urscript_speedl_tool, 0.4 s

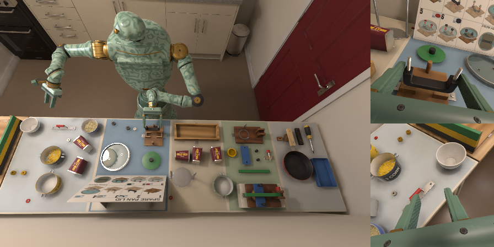R -780 968 562, -42 71 -56, -79 0 61, 43. L -155 1040 456, 1 31 -95, -100 1 -1, 93. Base. Camera 1139, 5 91 42, 100 -5 0

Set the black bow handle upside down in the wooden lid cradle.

speedl(in_tool([0.000, 0.000, 0.000, 0.00, 0.00, 0.00]), a=5) # right
rq_move(155) # right
speedl(in_tool([-0.046, -0.002, 0.073, 0.02, -0.03, -0.01]), a=5) # left
rq_move(58) # left
set_base([0.000, 0.000, 0.000])
